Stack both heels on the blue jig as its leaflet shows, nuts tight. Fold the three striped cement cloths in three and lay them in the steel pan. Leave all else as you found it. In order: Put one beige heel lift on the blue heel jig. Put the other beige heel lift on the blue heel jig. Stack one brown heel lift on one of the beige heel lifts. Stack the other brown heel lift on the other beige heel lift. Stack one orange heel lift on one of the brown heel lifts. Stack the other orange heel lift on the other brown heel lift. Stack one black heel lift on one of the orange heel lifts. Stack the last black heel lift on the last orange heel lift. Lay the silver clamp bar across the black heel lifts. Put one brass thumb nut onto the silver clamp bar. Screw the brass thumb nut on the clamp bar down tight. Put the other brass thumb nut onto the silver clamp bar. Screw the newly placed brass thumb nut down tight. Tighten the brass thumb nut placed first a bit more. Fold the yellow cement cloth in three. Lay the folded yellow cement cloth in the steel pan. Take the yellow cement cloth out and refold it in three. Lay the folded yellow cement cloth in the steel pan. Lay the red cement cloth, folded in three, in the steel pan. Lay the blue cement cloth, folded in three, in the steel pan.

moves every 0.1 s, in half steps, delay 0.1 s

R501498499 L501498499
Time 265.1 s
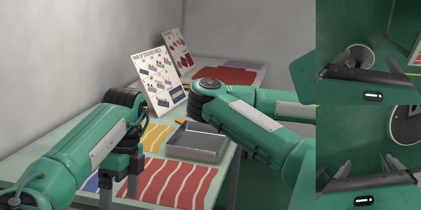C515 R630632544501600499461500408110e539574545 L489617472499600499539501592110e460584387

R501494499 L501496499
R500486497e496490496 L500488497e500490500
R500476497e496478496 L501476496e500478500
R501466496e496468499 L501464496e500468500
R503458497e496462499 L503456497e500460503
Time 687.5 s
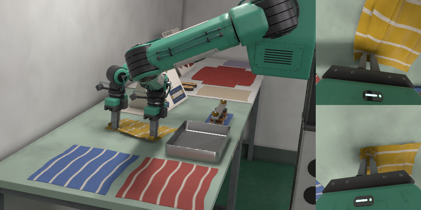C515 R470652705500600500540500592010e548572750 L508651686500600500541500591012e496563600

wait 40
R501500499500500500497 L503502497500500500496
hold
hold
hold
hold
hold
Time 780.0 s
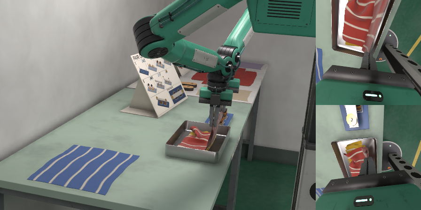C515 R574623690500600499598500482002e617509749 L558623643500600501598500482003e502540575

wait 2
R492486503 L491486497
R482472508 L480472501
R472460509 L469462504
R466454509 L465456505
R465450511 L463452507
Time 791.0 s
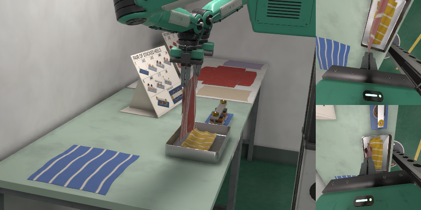C515 R547591698501600503598500482002e612499752 L531591651500600499598500482003e487518572

R503498503515500495500 L501498496494500503500
R503496503515502495500 L501498496494500503500
R503496503514502497500
R504496501510500498500 L500498494497500500500
R503498500
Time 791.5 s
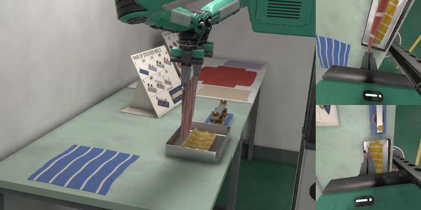C515 R547591699504599513598499481002e609503751 L531591651499600496598501482003e488517574

hold
hold
hold
hold
hold
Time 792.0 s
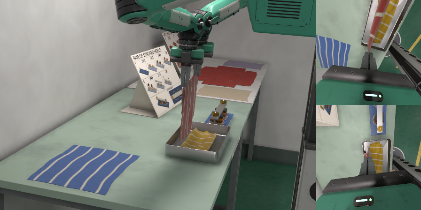C515 R547591699504599514598499482002e608504751 L531591651499600496598500482003e488517574

hold
hold
R501502501 L500504494
R500508503 L498510496
R500514503 L498514496
R500516503 L500516494
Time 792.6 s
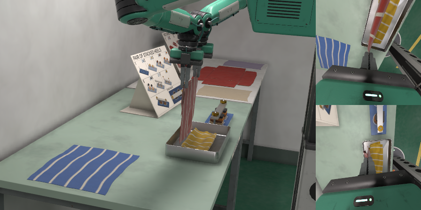C515 R547593699504599514598499482002e608505751 L531593651499600496598500482003e488518574

R507520501 L507522493
R517524497 L515526490
R527528495 L525528488
R532530495 L529528486e516526507
R534530493 L534530485
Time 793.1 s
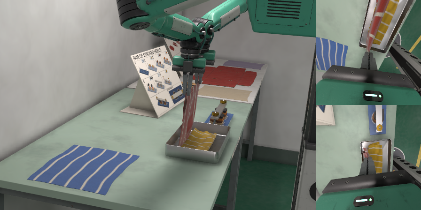C515 R550599698504599514598499482002e608507750 L534599650499600496598501482003e490521574

R535530492 L534532485
R535530492 L532532484
R534530493 L531530485
R534530493 L534530485
R535530492 L534532485
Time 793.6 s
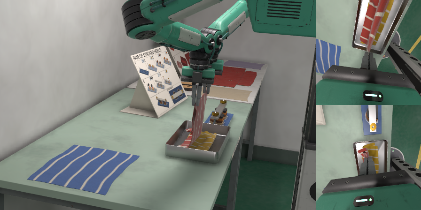C515 R559609695504599513598499481002e611510749 L544608647499600496598500482003e494529575

R534530493500500500500 L531530485
R534530493497500500500 L531530485
R534530493 L531530485
R534528493499500501500 L531530485
R532530492499500501500 L534530485
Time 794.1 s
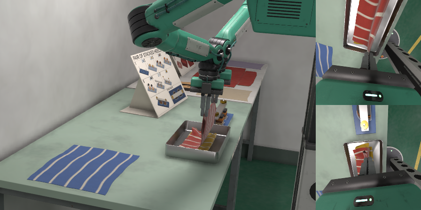C515 R567617692503599510598499482002e613511749 L552616645499600496598500482003e498534577

R532528495497500500500 L532530486499502501500e523526505
R530526495 L528526485
R524520495499500501500 L522520488
R516510498 L512512490
hold
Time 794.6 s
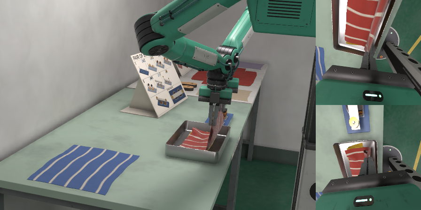C515 R573623690502600507598499482002e615513748 L558622643499600496598501481003e502538577

hold
hold
L500498494
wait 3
R499500504 L496502496
R495504506 L493506496
R490508505 L489510497
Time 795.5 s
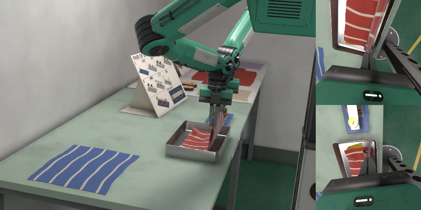C515 R573623690502600507598499482002e615513748 L558623643499600496598501481003e503539577

R487510507 L486514498
R483512509e484508499 L482518499
R480516509 L480520501
R478520509 L477520501
R478520509 L475522501
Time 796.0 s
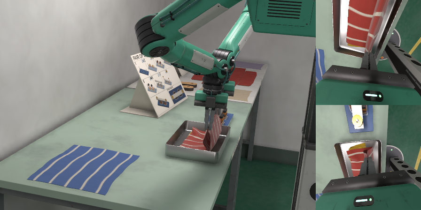C515 R569627692502600507598499482002e612515747 L554627644499600496598501481003e503539577

R476522511 L475524501
R476522511 L475524501
R475524512 L473524502
R473524513 L473526502
R472524512 L473528502
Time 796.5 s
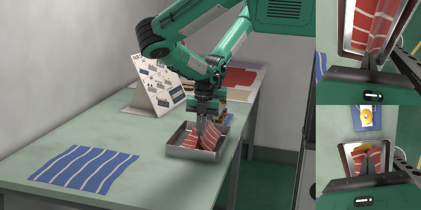C515 R562634694502600507598499482002e608522745 L546634647499600496598501481003e504541576

R475524512503502500500 L470526502
R476522511 L472524501
R478520509 L475522501
R479520510 L477522501
R479518510 L479520499
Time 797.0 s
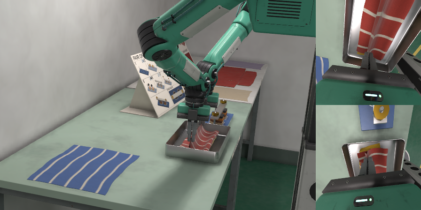C515 R555641696502600507598499482002e605527743 L539641649499600496598500481003e505542577

R482514510 L482518499
R487510507 L486514498
R495506506 L493506496
hold
L498500496
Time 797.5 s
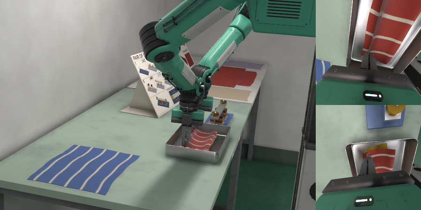C515 R551645697502600508598499482002e603530742 L536644650499600496598500481003e506543577

hold
hold
L500498494
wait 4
R502496504501500499510 L498498493499500501510
R500498506501500499505 L497500494499498501505
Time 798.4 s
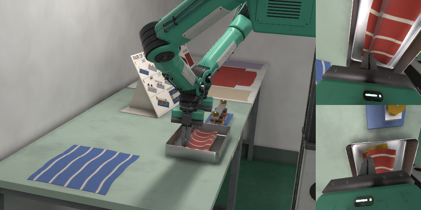C515 R551645697502600508598499482003e603530742 L536644650499600496598500481003e506543577

R496498502 L496498499499498501505
R496498499501500501509 L496498502500500500500
R494498500501500501511 L496498502500502500503
R496498499500500500500 L496500499500500500500
R496498499 L497498500
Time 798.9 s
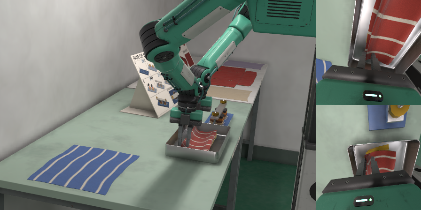C515 R550645698502600508598499482016e602530741 L535645650498600495598501481016e506543577

R496498499 L494498500
R494500500500498500500 L494498500500498500500
R493500502500494500500 L494500500500496500500
R492500500500494500500e486498500 L492502500500494500500
R489500500500494500500 L490500502500494500500
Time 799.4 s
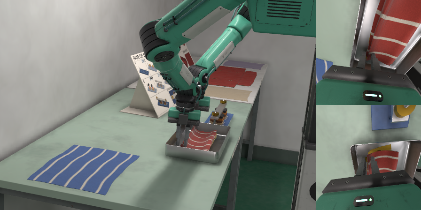C515 R548645699502600508599499484016e601530741 L533645650498600495599501484016e507543578

R489500500500494500500 L490500502500494500500
R493500502500496500500 L492502500501494501500e506508497
R494500500501496501500 L494502500
R497502500 L499502499500498500500
R500504497 L501504499
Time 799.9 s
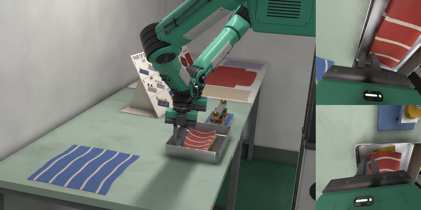C515 R546646699502600508599499489016e599530741 L530646651498600495599501488016e507544577

R501502499
hold
hold
hold
R503486497 L501486496
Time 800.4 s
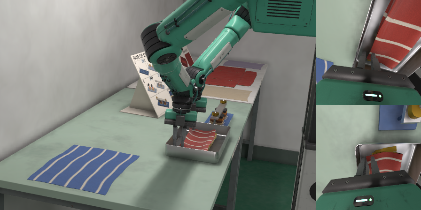C515 R545646699502600508599499489016e599531741 L530647651499600495599501488016e508544577

R503474497 L503474497
R503458497 L503458497
R504446496500498500506 L505446494500498500505
R500438494497496500500 L508440491501496499500
R495436490497492500506 L511438488503492500510
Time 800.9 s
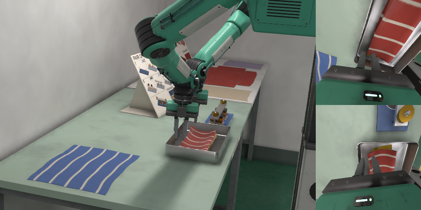C515 R546635699501600508600499490022e601524744 L531635650499600495599501490021e501539575

R491434489496488499500 L512434484503488500500
R490434488494486500506 L512434481503488500507
R488434489494488500500 L514434483503488500500e475482479
R490434488494488500506 L515436481503486500506
R490434488494488500500e502466513 L515436481501486499500
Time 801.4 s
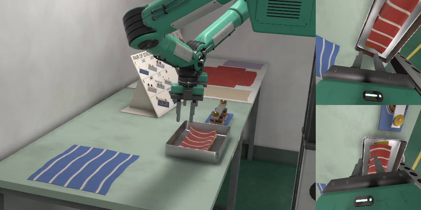C515 R543618697501600503600499501040e603516748 L534618646499600498600501502040e494533569

R491438489496488502503e500466511 L512438484501488499503
R493450490496490502500 L510448487503492500500
R496464493497492500500 L508464488503494500500
R498480496 L507482493501496499500
hold
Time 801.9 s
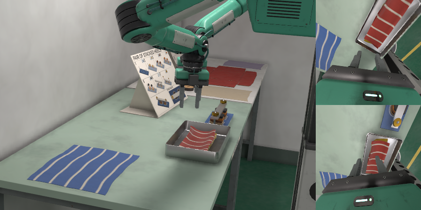C515 R541607695500600500600500509043e604510750 L536607644500600500600500509043e490529566

hold
hold
R485490486500496500500 L494490489500496500500
R467480474500492500500 L485480478500492500500
R446468458500486500500 L475470465500486500500
R433462448500484500500 L471462458500482500500
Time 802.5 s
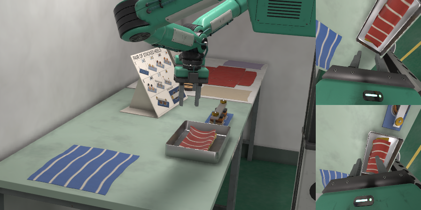C515 R537605693500600500599500512043e601512749 L535605642500600500599500512043e488528564

R425458443500482500500 L469458454500482500500
R426458444500482500500 L469458454500482500500
R428458445500480500500e417524477 L469460454500482500500e480484448
R428458445500480500500 L470458456500482500500
R426456444500482500500 L472458454500480500500
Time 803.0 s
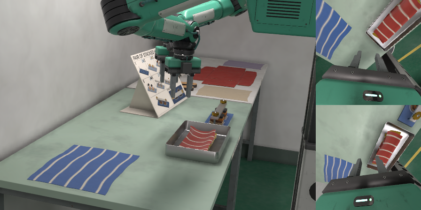C515 R516593678500600500595500531043e578521743 L525593629500600501595500530043e481521548

R426456444500482500500 L469458454500480500500
R428460443500480500500 L468462456500480500500
R428464440499480501500 L466466457499480499500
R426466438499478501500 L462468459499480501500
R426468436500478500500 L462470459499478501500
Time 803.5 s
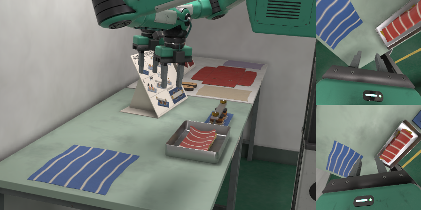C515 R498584665500600500589500546043e560524735 L517584619500600501589500546043e478516536

R427470434500478500500 L464470460500478500500
R429470433501478501500 L461470460500478500500
R429470433500478503500e421484439 L461470460500478500500
R430470434499478501500 L464472460500478500500
R429470435500478500500 L464472460500478500500
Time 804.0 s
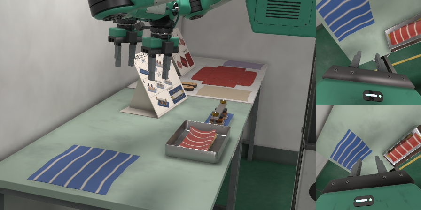C515 R477577648500600500578500563043e538523719 L506576609500600500578500563043e476510522

R429470435500478500500 L462472461500476500500
R430472437500478503500 L461474463500478500500
R433478437500478503500 L461478466500478500500
R437484435499478501500 L459484467500478500500
R440486435499478501500 L460488470500478500500
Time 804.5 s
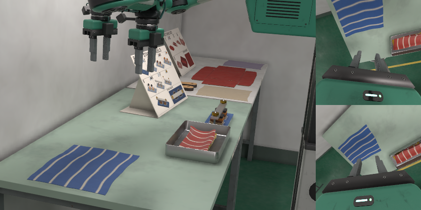C515 R458570631500600500563500578043e521518701 L495570599500600501563500578043e477505508

R442488437499478501500 L458488471500478500500
R442488437500480503500 L458488471499480501500
R442488437500480503500 L460490470499480501500
R442488437500478503500 L461490471500478500500
R440490438499478501500 L460490473500478500500
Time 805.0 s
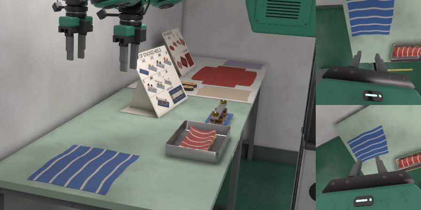C515 R441567614501600500546500589043e509512678 L484567591500600500546500589043e480503499

R445490439499480501500 L461488474500480500500
R455490452500484503500 L468490478500484500500
R471494467500488503500 L478494485500488500500
R485496486 L491496495
L500496503499498501500
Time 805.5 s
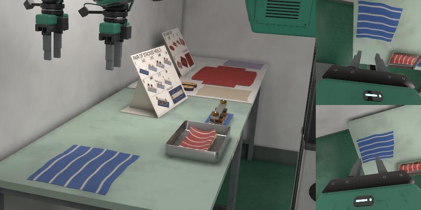C515 R427565599501600500531500595043e504505654 L474565584500600501531499595043e482501492

hold
hold
hold
R504498498
hold
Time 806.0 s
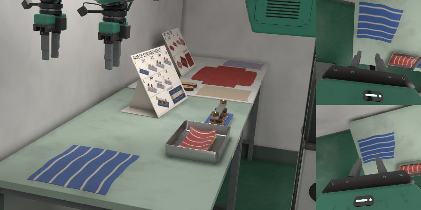C515 R427565599500600500530500595043e504504653 L473565584500600500530500595043e482501492

R506496503 L506498503
hold
hold
R506498503 L503498503
hold
